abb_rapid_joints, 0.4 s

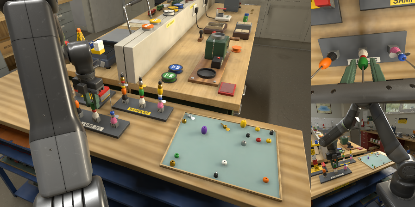R joints -56 43 80 0 57 42, 411 404 104, 0 0 -100, 24 -97 0, 30. Torso joints 462. Base. Camera -19 -256 624, 64 50 -58, 60 -80 -3
MoveAbsJ [-55.9,43.3,80.4,0.2,56.6,42.2], vmax, fine, tool0;
g_MoveTo 29.8;
Set_torso [461.8];
Set_base [0.0,0.0,0.0];

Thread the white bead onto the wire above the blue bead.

MoveAbsJ [-55.9,41.9,79.9,0.2,58.3,42.2], vmax, fine, tool0;
